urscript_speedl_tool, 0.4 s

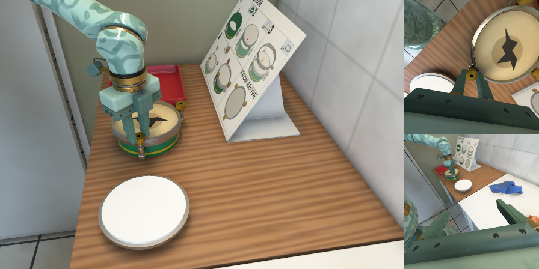R -210 228 -40, 36 47 81, 93 -11 -35, 110. L -135 420 536, 1 100 1, 68 -1 74, 24. Base. Camera 504, 0 62 79, 100 0 0

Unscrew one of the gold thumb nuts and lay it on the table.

speedl(in_tool([0.000, 0.000, 0.000, 0.00, 0.00, 0.00]), a=5) # right
rq_move(0) # right
speedl(in_tool([0.000, -0.001, -0.053, 0.00, -0.01, -0.02]), a=5) # left
rq_move(220) # left
set_base([0.000, 0.000, 0.000])
